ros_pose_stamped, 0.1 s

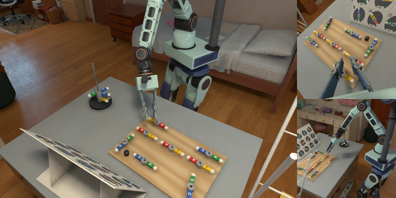R 492 324 955, 20 50 -84, 93 -36 0, 26. Base. Camera 892 942 1641, -42 -66 -63, -84 55 -2
pose: {position: {x: 0.4918, y: 0.3236, z: 0.9555}, orientation: {x: -0.792, y: -0.542, z: -0.234, w: 0.157}}
gripper: {position: 0.0260}
base: {forward: 0.0000, left: 0.0000, turn_left: 0.000}

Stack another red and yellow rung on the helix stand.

pose: {position: {x: 0.4837, y: 0.3710, z: 0.9515}, orientation: {x: -0.744, y: -0.606, z: -0.220, w: 0.176}}
base: {forward: 0.0002, left: 0.0000, turn_left: 0.000}
